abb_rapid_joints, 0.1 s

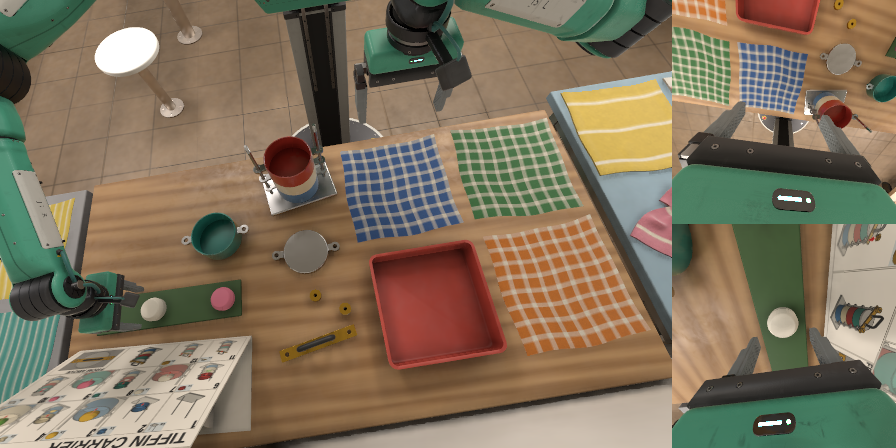R joints 79 50 -108 59 -83 64 -82, 674 -515 77, 0 -1 -100, 100 2 0, 73. L joints 77 29 -61 114 88 -115 82, 492 94 379, 0 0 -100, 0 -100 0, 110. Torso joints 745. Base. Camera 816 -29 763, -36 -1 -93, 14 99 -6
T_ROB_R: MoveAbsJ [79.2,50.0,-107.9,59.5,-83.0,63.6,-81.8], vmax, fine, tool0;
T_ROB_R: g_MoveTo 73.4;
T_ROB_L: MoveAbsJ [77.0,28.5,-61.3,114.2,88.1,-114.9,82.4], vmax, fine, tool0;
T_ROB_L: g_MoveTo 110.0;
Set_torso [745.3];
Set_base [0.0,0.0,0.0];

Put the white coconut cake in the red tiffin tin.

T_ROB_R: MoveAbsJ [79.1,49.9,-107.9,59.5,-83.0,63.5,-81.8], vmax, fine, tool0;
Set_base [0.2,-0.2,0.0];
